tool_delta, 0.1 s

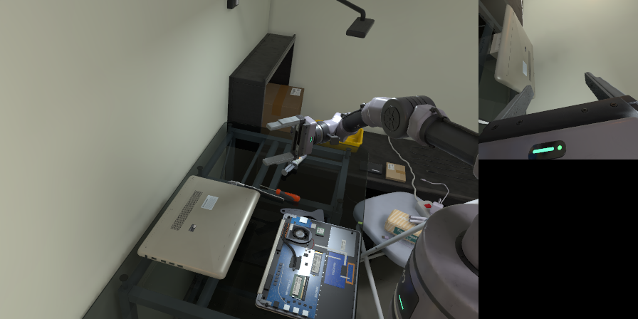R 123 612 967, -89 0 -46, 0 -100 0, 110. Camera 818, 3 57 82, 100 -6 0

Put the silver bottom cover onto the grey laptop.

R500479500
